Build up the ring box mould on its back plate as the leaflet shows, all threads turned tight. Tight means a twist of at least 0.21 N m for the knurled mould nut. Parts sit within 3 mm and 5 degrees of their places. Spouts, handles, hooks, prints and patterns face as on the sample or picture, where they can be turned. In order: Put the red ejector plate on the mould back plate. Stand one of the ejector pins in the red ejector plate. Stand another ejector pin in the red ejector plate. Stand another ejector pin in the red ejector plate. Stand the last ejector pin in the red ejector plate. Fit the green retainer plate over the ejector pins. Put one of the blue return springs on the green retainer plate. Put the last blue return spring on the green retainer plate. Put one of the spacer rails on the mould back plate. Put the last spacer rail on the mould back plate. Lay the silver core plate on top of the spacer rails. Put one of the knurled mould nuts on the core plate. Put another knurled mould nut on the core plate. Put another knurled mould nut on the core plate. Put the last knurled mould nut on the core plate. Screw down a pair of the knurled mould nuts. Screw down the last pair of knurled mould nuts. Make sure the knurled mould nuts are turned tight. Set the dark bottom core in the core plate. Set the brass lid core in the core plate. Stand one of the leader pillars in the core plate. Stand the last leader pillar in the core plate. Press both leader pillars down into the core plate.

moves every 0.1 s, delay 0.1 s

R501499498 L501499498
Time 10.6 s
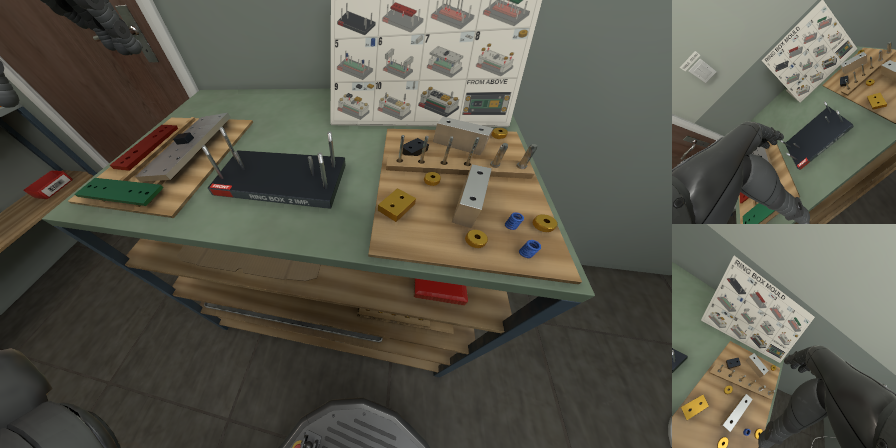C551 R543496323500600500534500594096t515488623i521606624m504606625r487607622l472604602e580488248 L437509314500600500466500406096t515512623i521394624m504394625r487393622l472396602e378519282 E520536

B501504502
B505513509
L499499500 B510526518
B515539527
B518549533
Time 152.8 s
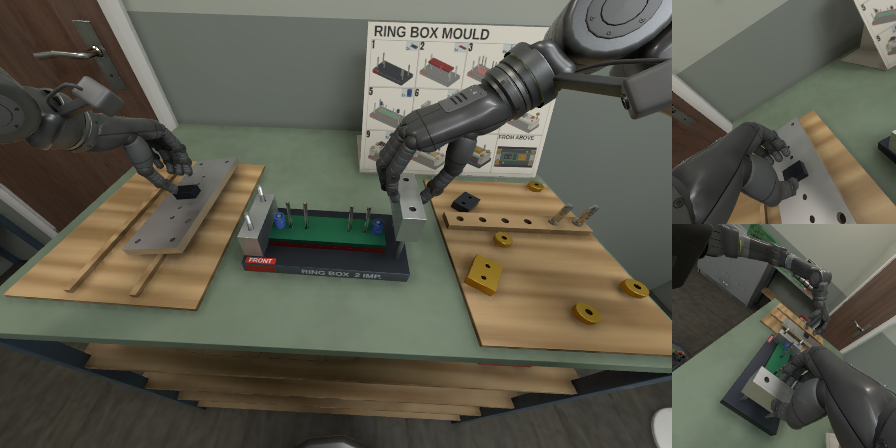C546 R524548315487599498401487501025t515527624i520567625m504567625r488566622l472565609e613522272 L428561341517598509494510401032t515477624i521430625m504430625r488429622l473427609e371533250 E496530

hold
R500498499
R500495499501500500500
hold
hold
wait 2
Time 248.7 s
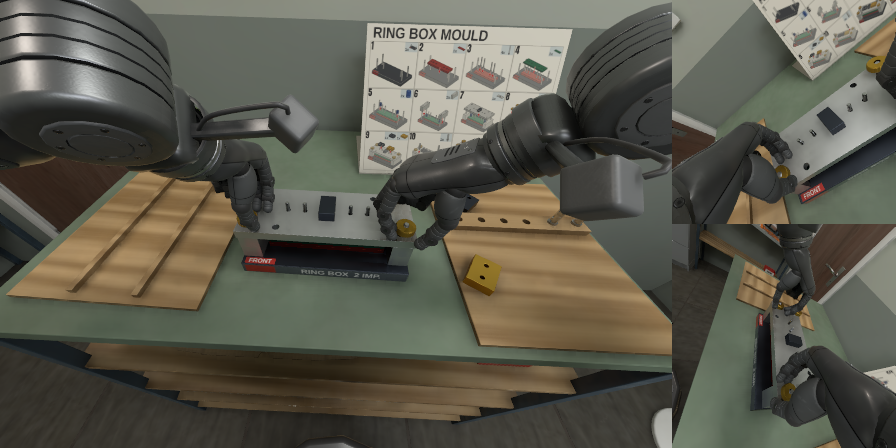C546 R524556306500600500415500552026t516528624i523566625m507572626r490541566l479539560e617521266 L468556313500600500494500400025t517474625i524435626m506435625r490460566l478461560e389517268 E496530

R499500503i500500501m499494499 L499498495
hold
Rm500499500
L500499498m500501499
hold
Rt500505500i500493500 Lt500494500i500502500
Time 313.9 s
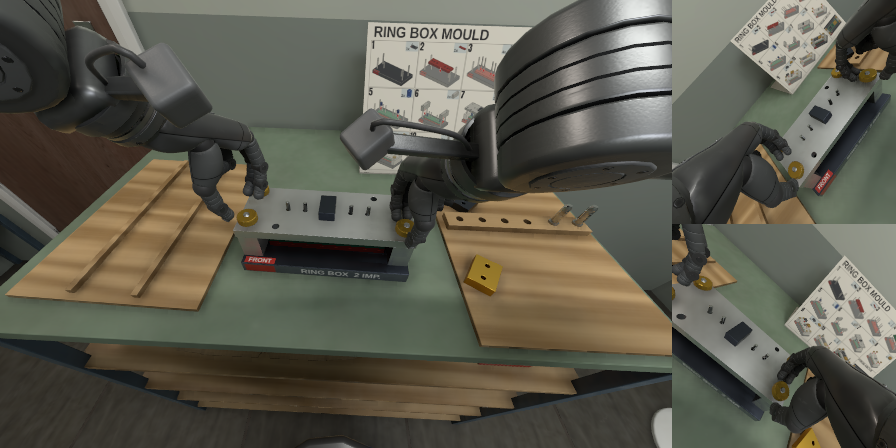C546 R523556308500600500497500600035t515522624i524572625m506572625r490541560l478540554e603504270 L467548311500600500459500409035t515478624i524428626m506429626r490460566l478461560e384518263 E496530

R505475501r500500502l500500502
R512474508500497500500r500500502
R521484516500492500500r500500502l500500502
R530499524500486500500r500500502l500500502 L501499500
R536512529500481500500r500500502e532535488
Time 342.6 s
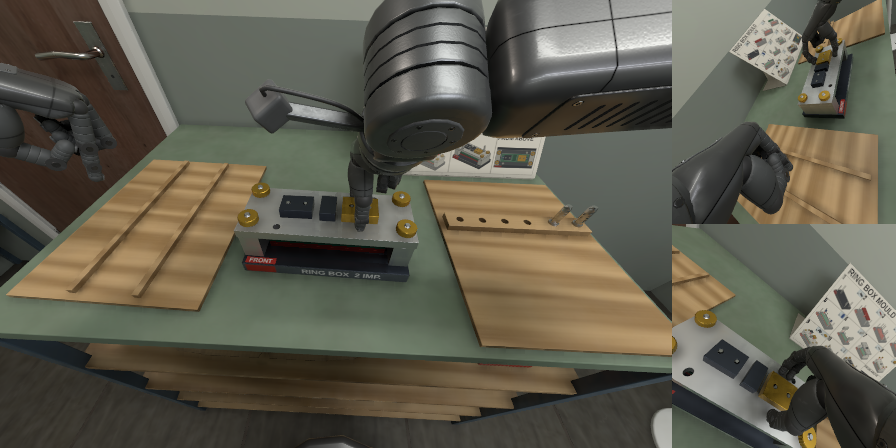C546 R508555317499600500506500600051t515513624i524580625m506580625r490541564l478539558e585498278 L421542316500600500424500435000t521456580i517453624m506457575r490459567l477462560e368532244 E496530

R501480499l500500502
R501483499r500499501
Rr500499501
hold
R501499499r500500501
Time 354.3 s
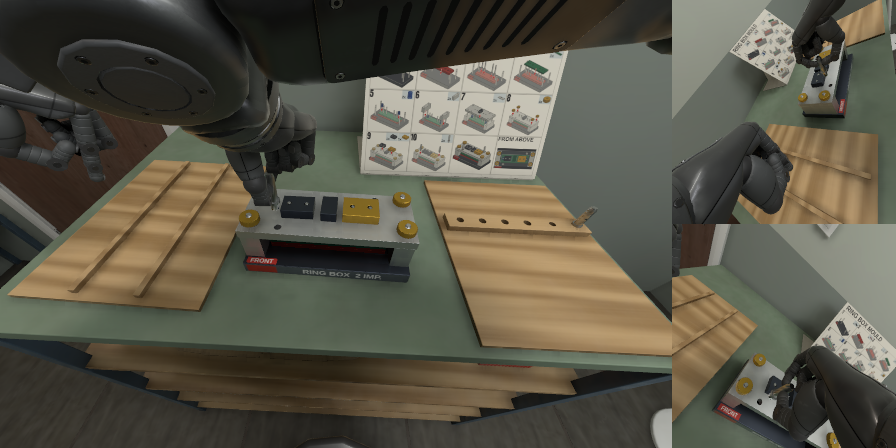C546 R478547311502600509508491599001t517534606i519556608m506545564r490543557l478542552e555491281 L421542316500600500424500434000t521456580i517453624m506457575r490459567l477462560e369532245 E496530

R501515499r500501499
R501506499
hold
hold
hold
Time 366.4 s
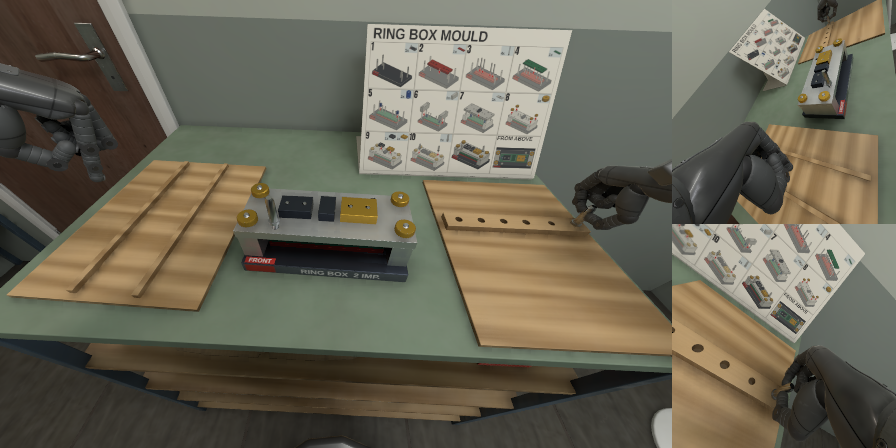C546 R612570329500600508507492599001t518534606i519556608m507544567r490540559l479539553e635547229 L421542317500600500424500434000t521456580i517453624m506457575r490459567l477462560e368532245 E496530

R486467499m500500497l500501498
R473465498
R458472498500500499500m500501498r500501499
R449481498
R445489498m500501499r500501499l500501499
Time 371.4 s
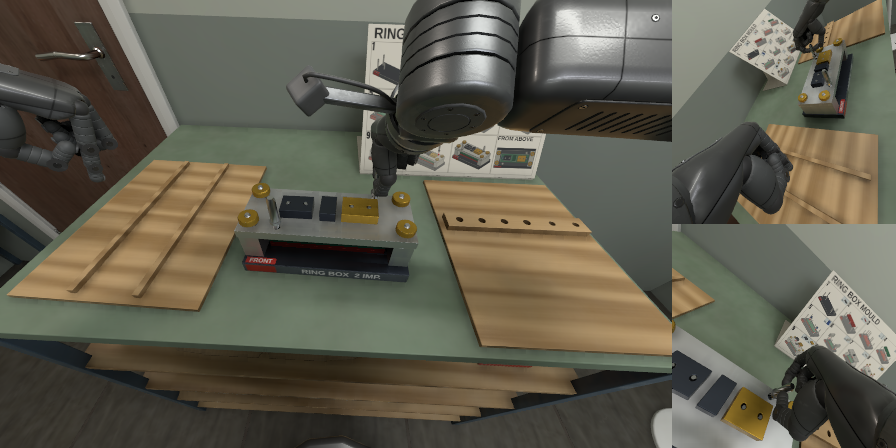C546 R515552327501600508507492599001t518534606i518556608m507545563r490542556l478541551e592508282 L421542316500600500424500434000t521456580i517453624m506457575r490459567l477462560e368532244 E496530

hold
hold
hold
R501499498
hold
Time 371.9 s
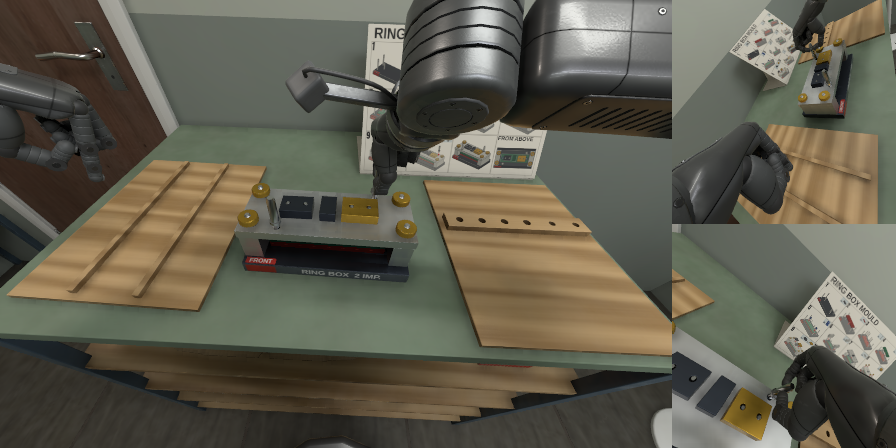C546 R515552327501600509507491599001t518534606i518556608m507545563r490543556l478541551e592507282 L421542316500600500424500434000t521456580i517453624m506457575r490459567l477462560e368532244 E496530

hold
Rt500506497i501493496
R501500499
R501501499
hold
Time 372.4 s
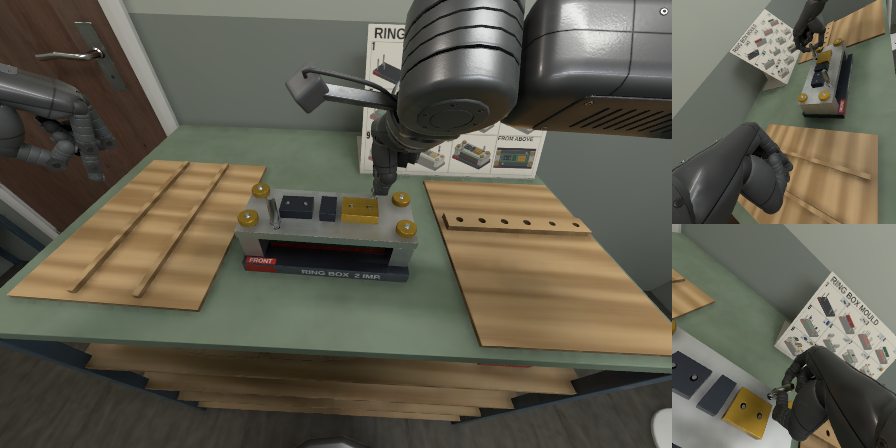C546 R515552327501600509507491599001t518534606i518556608m507545563r490543556l478541551e592508282 L421542316500600500424500434000t521456580i517453624m506457575r490459567l477462560e368532244 E496530

R501501499
R501501499
R501502499
hold
hold
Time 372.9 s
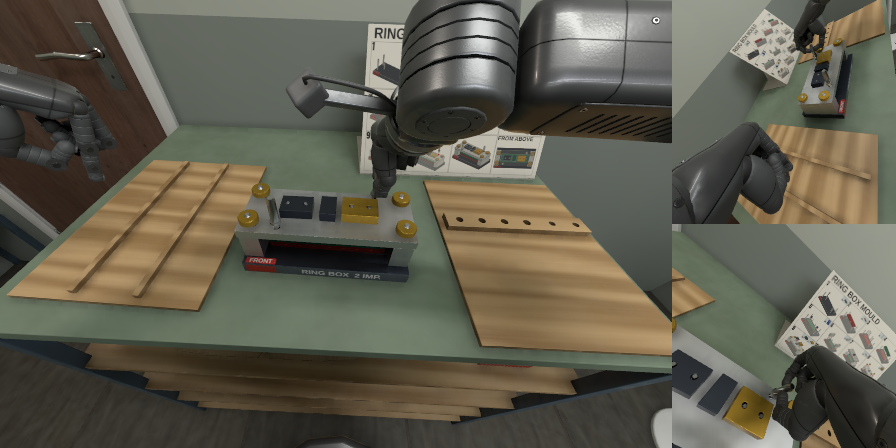C546 R515553327501600509507491599001t518534606i518556608m507545563r490543556l478541551e592508282 L421542316500600500424500434000t521456580i517453624m506457575r490459567l477462560e368532244 E496530

hold
R501501499
R500502499
hold
R501503500
R501504500
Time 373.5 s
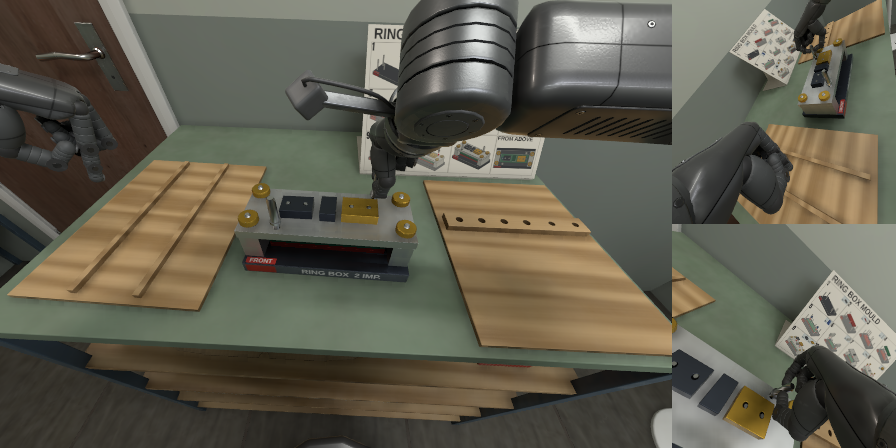C546 R515553327501600509507491599001t518534606i519556608m507545563r490543556l478541551e592508282 L421542316500600500424500434000t521456580i517453624m506457575r490459567l477462560e368532244 E496530

hold
hold
R501502499
hold
hold
R501499499
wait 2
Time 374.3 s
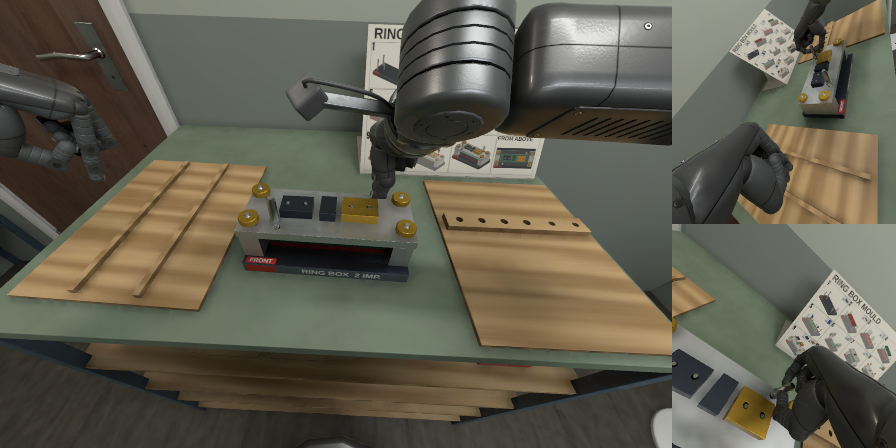C546 R515554327501600508507492599001t518534606i519556608m507545563r490543556l478541551e592508282 L421542316500600500424500434000t521456580i517453624m506457575r490459567l477462560e368532244 E496530

hold
R501499499
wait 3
Rt501504498i501495498
Rt500501499i500498499
Rt500499500i500501500
Rt500498500i500502500
Rt500497500i500502500
Rt500497501i500502500
Rt500494501i499507500m500499502r500499502l500499501
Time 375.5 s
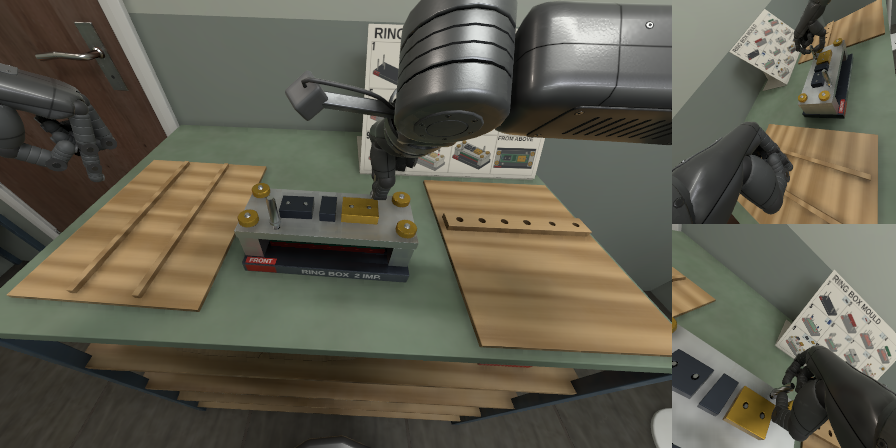C546 R515554327501600509507491599006t518531606i518559608m507545563r490543556l478541551e592508282 L421542316500600500424500434000t521456580i517453624m506457575r490459567l477462560e368532244 E496530

Rt500496500i499507500m500499506r500498504l500499503
Rm500498507r500498507l501498507
Rm500499507
R501496499t500501500m500500505l500500503
R501487499r500500502l500500502
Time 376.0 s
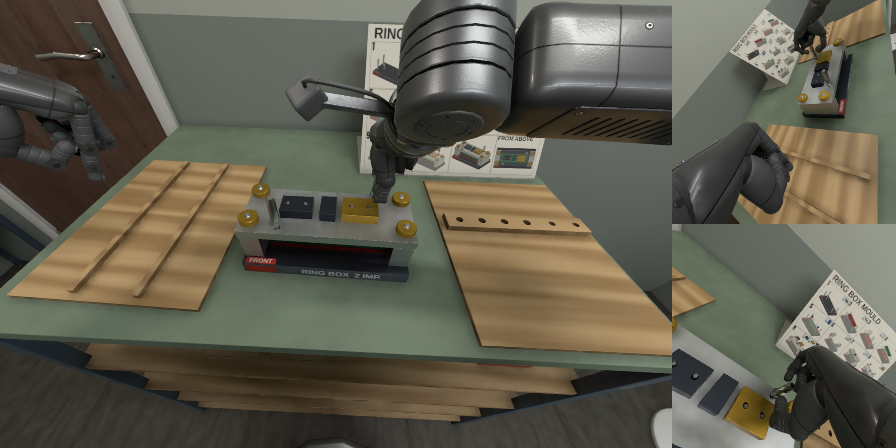C546 R515553327501600509507491599012t518527606i517566608m507543572r490541563l478539557e592508282 L421542316500600500424500434000t521456580i517453624m506457575r490459567l477462560e368532244 E496530

R501477499m499501503r500500502l500500502
R501471499r500500502
R501471499m500500501r500500502
R501482499
R501492499
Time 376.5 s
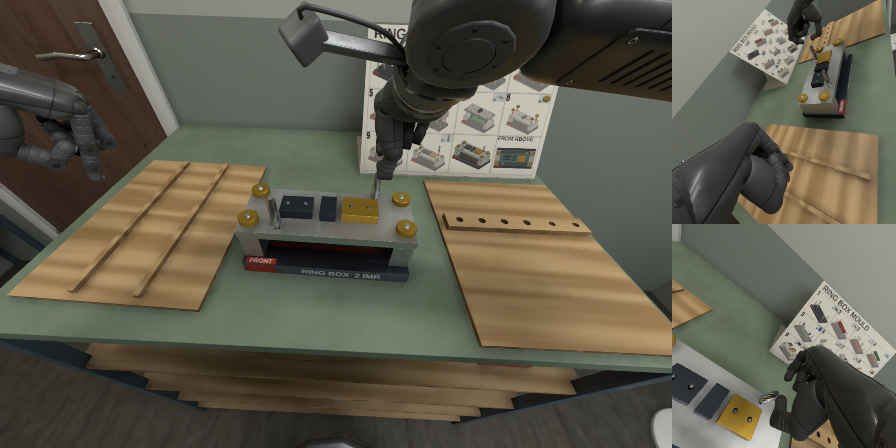C546 R515542327501600509507491599011t518528606i517566608m506543574r490541565l478539559e591505280 L421542316500600500424500434000t521456580i517453624m506457575r490459567l477462560e368532244 E496530

hold
R501499499
hold
Rt505502501i499504502m500500502
Rt526514502i499521509m499501517r500497507l500500502
Rt543533495i501548507m497533547r498509536l500500516
Rt543549481i505565491m497586541r494553554l492525542
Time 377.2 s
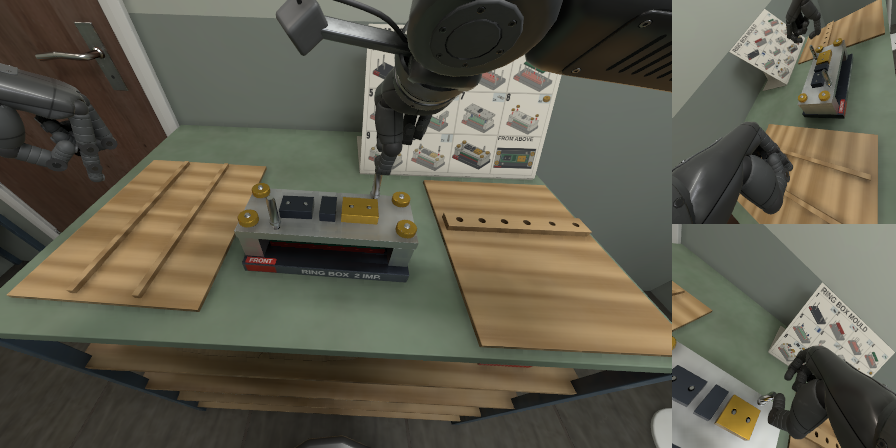C546 R515542327501600509507491599011t533535609i516579615m506543585r490538570l478539561e591504280 L421542316500600500424500435000t521456580i517453624m506457575r490459567l477462560e368532244 E496530

Rt521556469i507551484m499605508r493597529l480569534
Rt493549469i509526485m501578481r494594495l481580508
Rt488529481i506509492m501525487r499547485l488551492
Rt491511493i502500500m500502498r500512492l499514492
Rt498493506i494477518m499472516r501490507l500501500
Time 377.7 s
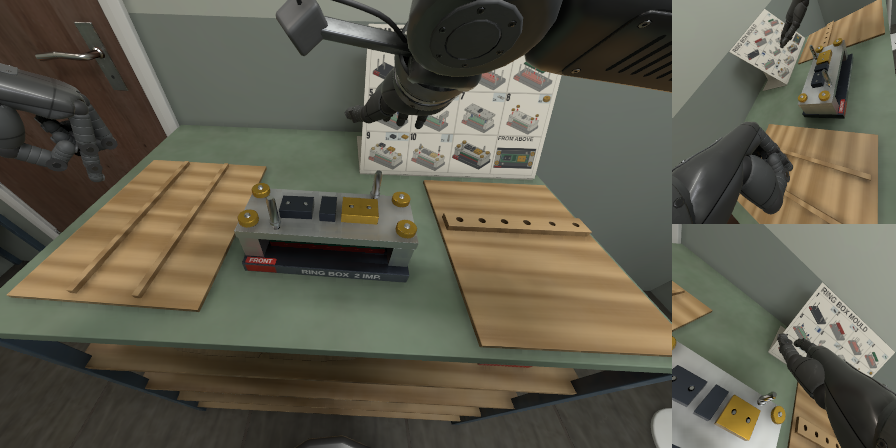C546 R515542327501600509507491599026t559603574i526640601m504648608r483637604l460615593e591504280 L421542316500600500424500434000t521456580i517453624m506457575r490459567l477462560e368532244 E496530

Rt494476513i490442528m500428512r502449515l502481509
Rt483462512i493419521m502404478r505412491l511441503
Rt470454501i498435507m502428455r506418461l517427475
Rt472463496i500464498m502468459r507456448l513448459
Rt482477496i500489498r503489467l508482466
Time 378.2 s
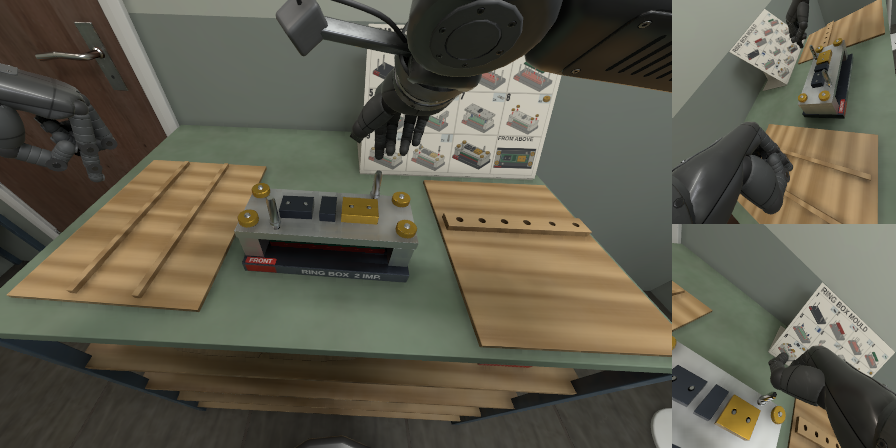C546 R515542327501600509507491599000t536561586i517558627m506546587r490544589l472544586e591504280 L421542316500600500424500434000t521456580i517453624m506457575r490459567l477462560e368532244 E496530

Rt492491498i500497499m501498493l503498487
Rt496497498m501500495r500500496l501500495
R501499499501498501500t497498498i500496499l500500496 L508499498501501499500
R502499499502494501500t499499498m500500498l500501497 L519498497501502497500
R502499499502489502500t499500498i500499500 L534498495502504494500
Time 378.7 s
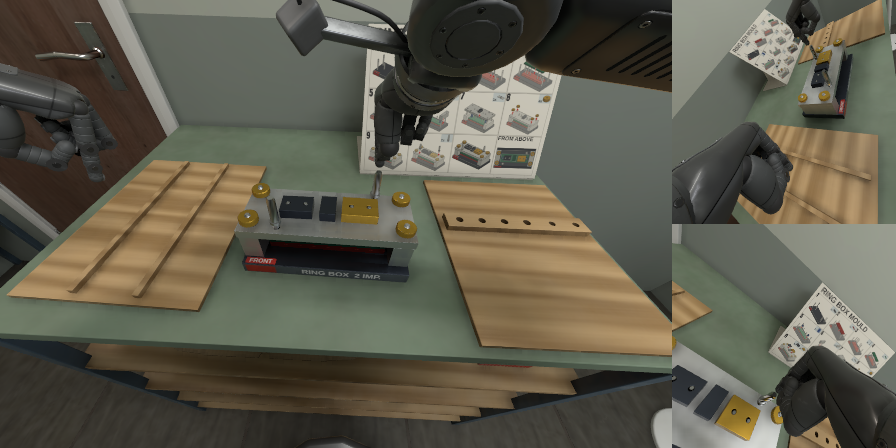C546 R515542327500600509505491599000t521544582i517549625m507544575r490540566l477538560e592505280 L423542316501600500424501435000t521456580i517453624m506457575r490459567l477462560e369532245 E496530

R502499499503485503500i500499500e519510494 L546498495503506492500
R502499499503483504500 L553499494503508491500
R503498498504482504500 L555499493503508491500e507499514
R502498498504481504500 L556498493503507490500e508498515
R502498499504481504500 L556498493503507490500
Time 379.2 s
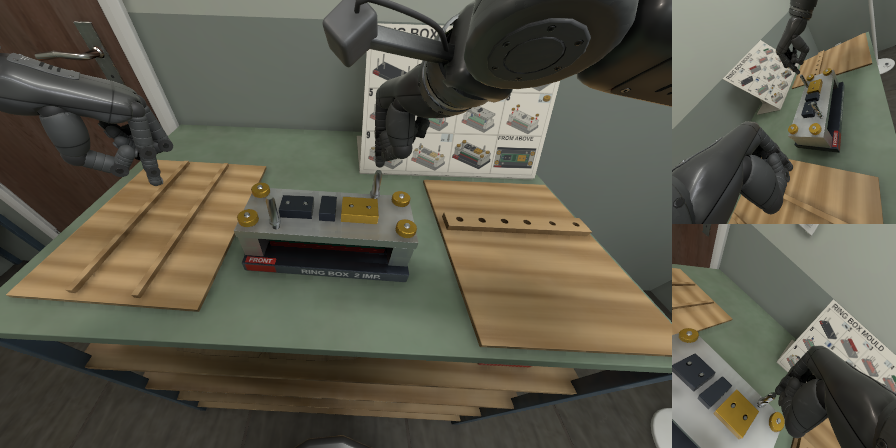C546 R515542327492599514479485597000t521544580i517548624m506544574r490540566l477539559e602512277 L446542314515599504418514444000t521456580i517453624m506457575r490459567l477462560e371532251 E496530

R502500499503481504500 L554499493503507490500
R502499500503481504500 L554499494503508490500
R502499499503481504500 L547499494503507491500
R502499499503481504500 L537499495503505493500e510501515
R501499498504481504500 L523499496502503495500e506499508
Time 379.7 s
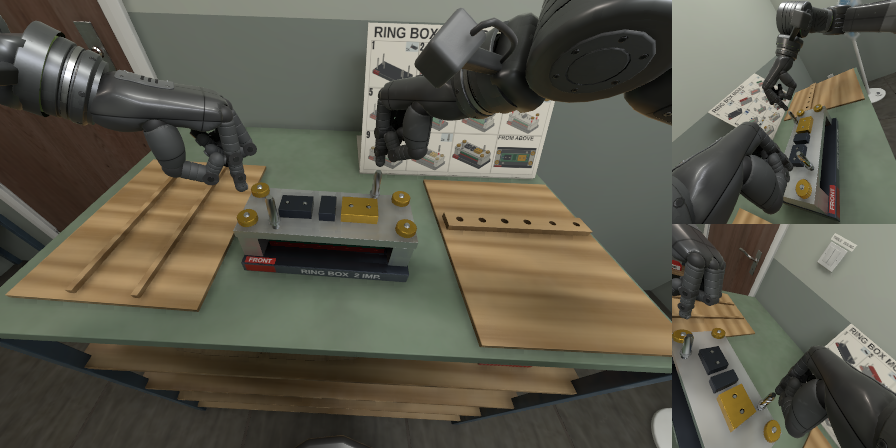C546 R515541326481597515450478583000t521544580i517548624m506544574r490540566l477539559e610521274 L472541311531595506416530456000t521456580i517453624m506457575r490459567l477462560e377533260 E496530

R501499498504482504500
R501499499504482504500
R501499500503482504500
R500499500503484503500
R501499499502487502500 L500499499
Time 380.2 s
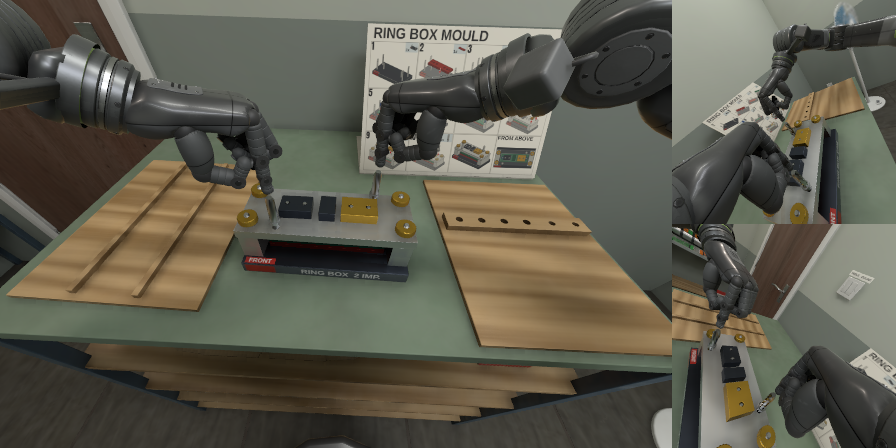C546 R515542326470595513428469562000t521544580i517548624m506544574r490540566l477539559e614529273 L477541311534594506416533458000t521456580i517453624m506457575r490459567l477462560e377532261 E496530

R501499499502492501500e500504501
hold
hold
hold
hold
hold
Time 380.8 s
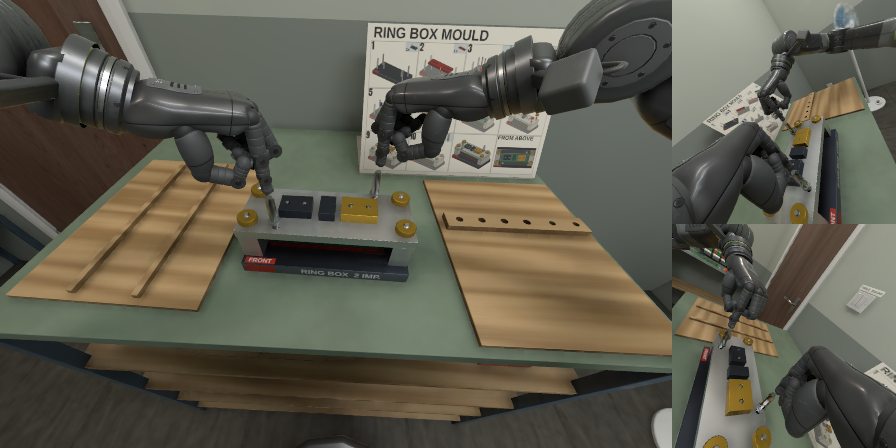C546 R516541326468594512423467555000t521544580i517548624m506544574r490540566l477539559e615530273 L477541310534594506416533457000t521456580i517453624m506457575r490459567l477462560e377532261 E496530

R499499498
R498499498 L499500499
hold
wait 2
R500500499 L499500499
R500501499500499501500 L499501499
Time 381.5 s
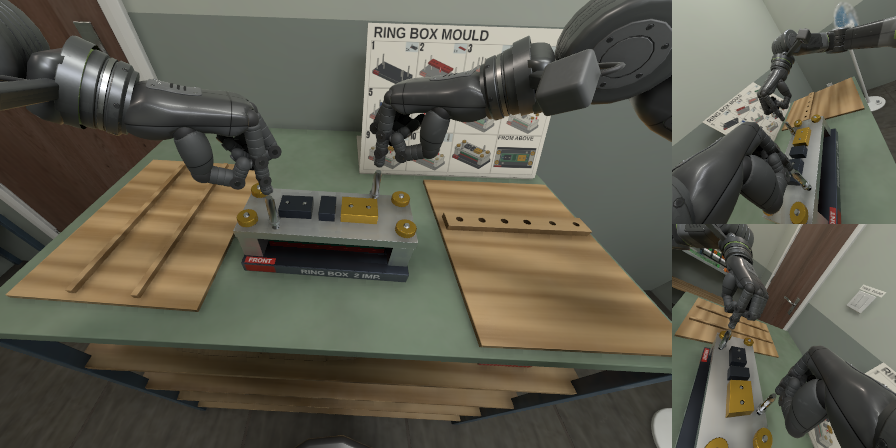C546 R515542326468594512423467555000t521544580i517548624m506544574r490540566l477539559e614530273 L476542310534594506416533457000t521456580i517453624m506457575r490459567l477462560e377533261 E496530

R500502499 L499502499
R500502499499500500500 L500503499
R500503499 L500503499
R500504499 L500504499
R500505499 L500504499
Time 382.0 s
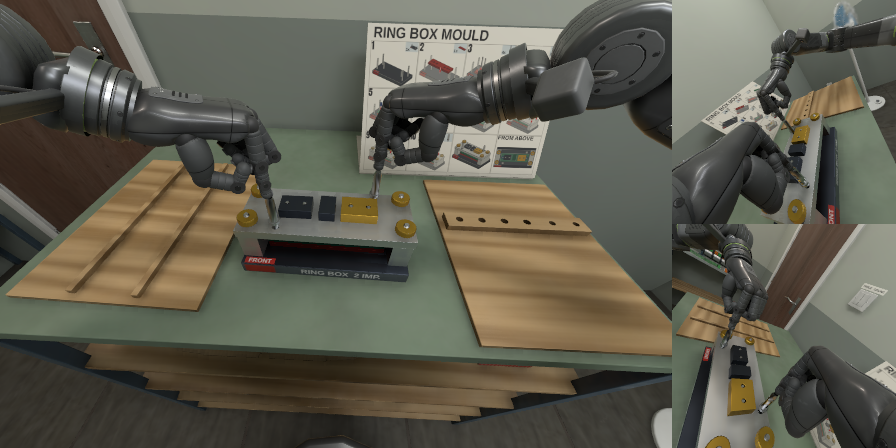C546 R515544326468594511423467555000t521544580i517548624m506544574r490540566l477539559e615531273 L476544311534594506416533457000t521456580i517453624m506457575r490459567l477462560e377534260 E496530

R500504499 L500504499
R500503499 L500504499i500499500
hold
hold
hold
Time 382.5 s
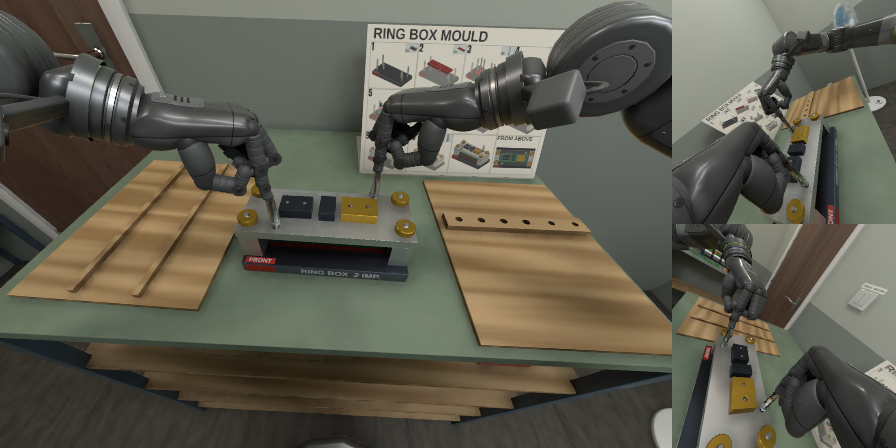C546 R515544327467594511423467555000t521544580i517548624m506544574r490540566l477539559e615532273 L476544311534594507416534458000t521456580i518454624m506457575r490459567l477462560e377534261 E496530

Ri500499500 L500503499i500499500
R499505499 L500506499
R499508499 L500509499
R500511499i500501500 L500511499
R500513500 L500512500
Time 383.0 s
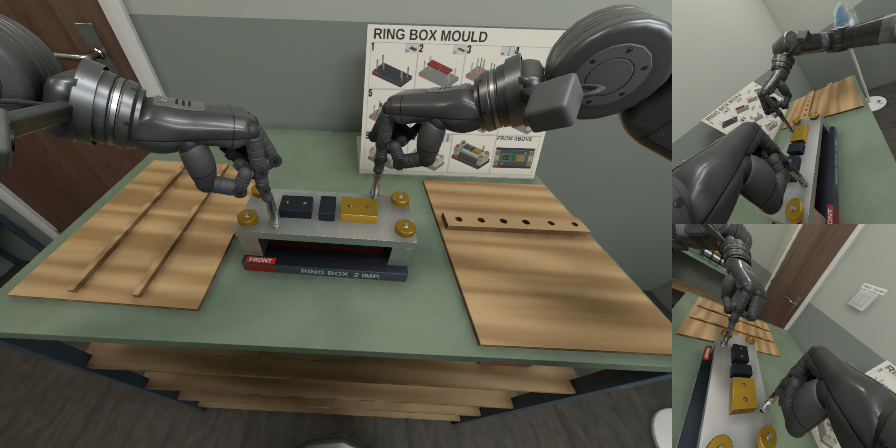C546 R515545327467593512423466554000t521544580i518545624m506544574r490540566l477539559e615532274 L476545311535594507416534458000t521456580i518454624m506457575r490459567l477462560e376535261 E496530

R500516500 L500514500i499498501
R499517501 L500516501
R500517501 L500515500i499498501
R500516501 L499516500i499499500
R500517501 L500518500
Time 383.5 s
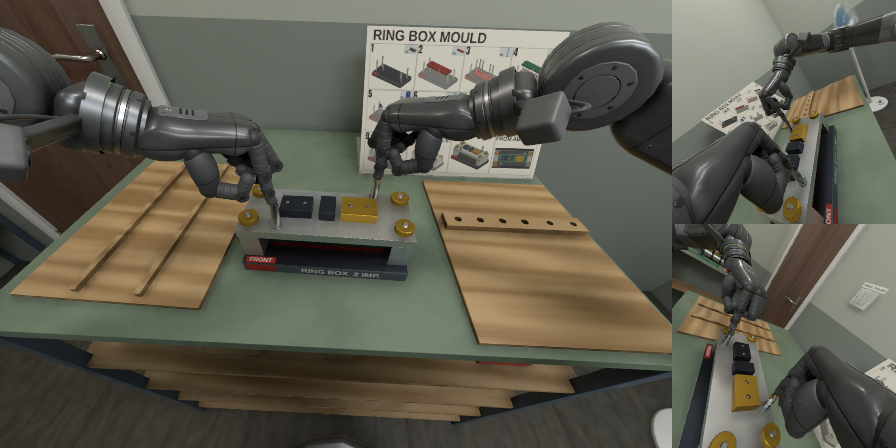C546 R515547327466593512423465554000t521544580i518545623m506544574r490540566l477539559e616534274 L476547311536593508417536458000t521456580i517449625m506457575r490459567l477462560e376537261 E496530

R500517501i499504501 L501519501
R500519502i499503501 L501520502i501505498
R500520502 Li501507498
R500521502i499504501 L502521502i501506498
R500522502i499505501
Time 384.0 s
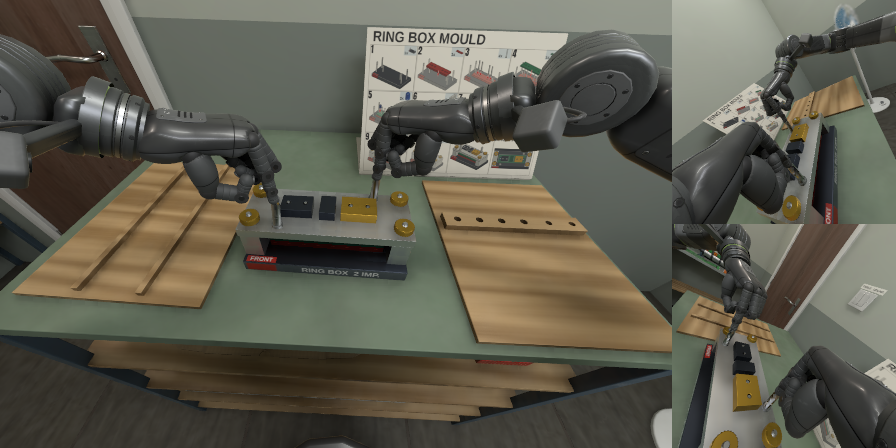C546 R515547328466593513424464554000t521544580i517547624m506544574r490540566l477539559e616534274 L476547312537593509417537458000t521456580i516447626m506457575r490459567l477462560e375537261 E496530

Li501507498
Li501509497
hold
Li501507498
Li501507498
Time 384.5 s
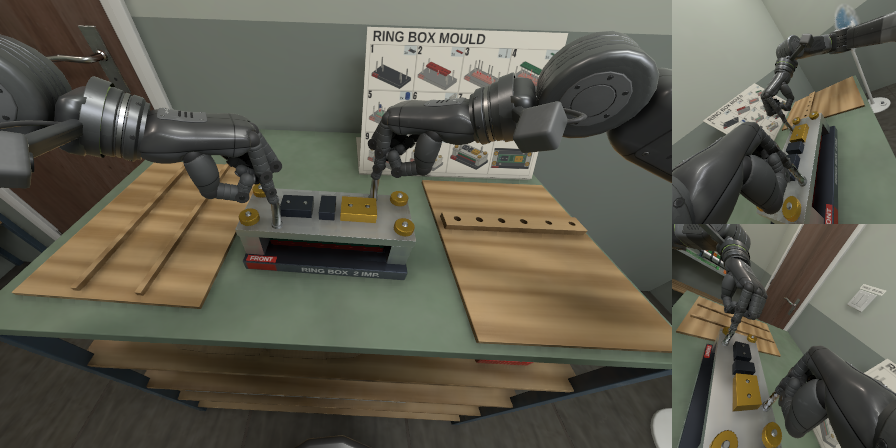C546 R515547328465593513424464554000t521544580i517548625m506544574r490540566l477539559e616535274 L476547312537593509417537458000t521456580i517448626m506457575r490459567l477462560e375537261 E496530

R499518502 L501518502i501508497
R499512502 L501511502i501509497
R499505502 L502503502i501507498
R499496502 L501494501
R499492501 L501491500i501504498
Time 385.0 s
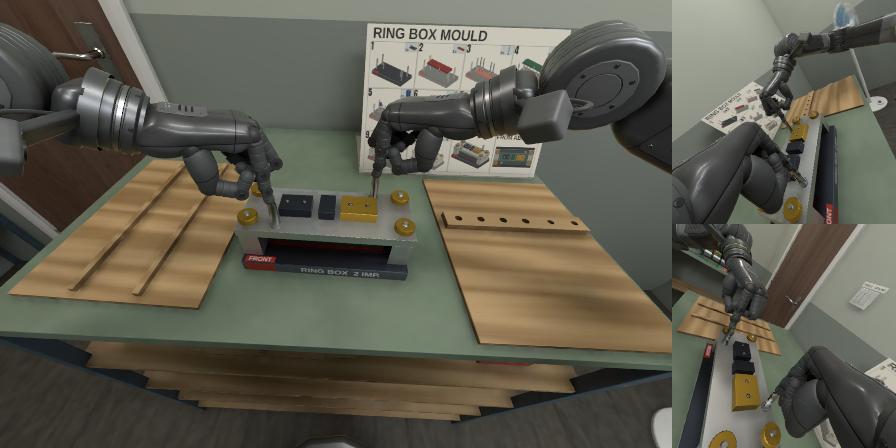C546 R515546326467594511423467555000t521544580i517548624m506544574r490540566l477539559e615533273 L476546311534594506416534457000t521456580i518455624m506457575r490459567l477462560e377536261 E496530

Ri499504501 L500491499
R500495497i500502501 Li500498501
Ri500501500 L500498497i499495502
hold
Ri500499500
